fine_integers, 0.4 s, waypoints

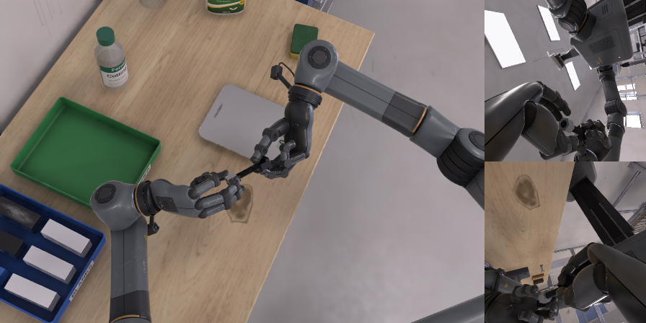R 499 186 254, -36 93 1, -66 -25 -71, 7, tips 17 37 123, 25 61 124, 6 61 124, -14 43 57. L 480 256 252, 23 -97 1, 77 17 -61, 35, tips 17 -21 123, 26 -72 125, 6 -73 124, -13 -40 67. Camera 88 456 1223, 39 -22 -89, -35 -93 8
49857,18635,25391,-15996,3383,8976,710,1671,3733,12286,2478,6098,12426,560,6088,12373,-1358,4313,5679,47979,25587,25155,5965,16885,-15239,3535,1683,-2083,12322,2585,-7246,12478,560,-7290,12408,-1311,-4025,6668

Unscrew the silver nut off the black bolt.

49498,18605,25040,-12962,10491,15713,100,2055,6008,11356,2478,4785,11963,460,5098,11927,-1349,4321,5681,48034,25580,25388,11536,11614,-8711,3551,1692,-2076,12323,2611,-7320,12477,560,-7374,12452,-1315,-4024,6679
